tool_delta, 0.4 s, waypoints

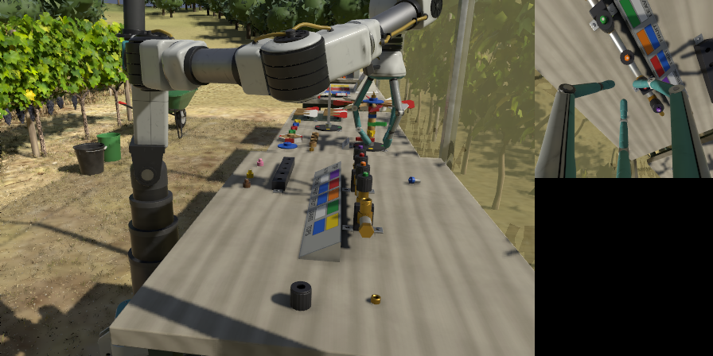R 265 229 971, 0 100 0, -29 0 96, 40, tips 0 -27 199, 23 13 199, -22 13 199. Base. Camera 387, 0 31 95, 100 0 0

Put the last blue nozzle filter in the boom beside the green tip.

R489507503500500471485t500502501i499499501m501500501 B500500500
